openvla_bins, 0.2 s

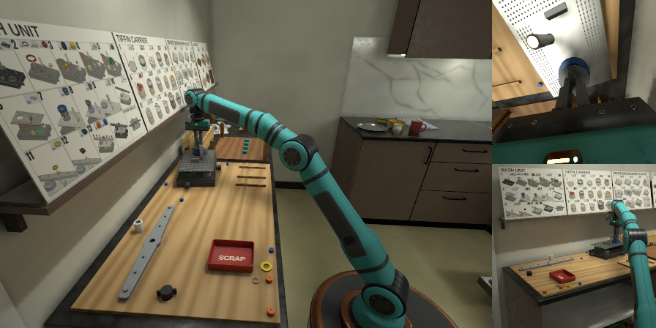R -235 -102 1249, -2 91 41, -100 -4 4, 9. Camera 579, 2 -91 -42

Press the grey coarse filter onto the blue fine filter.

128 136 132 128 128 128 0
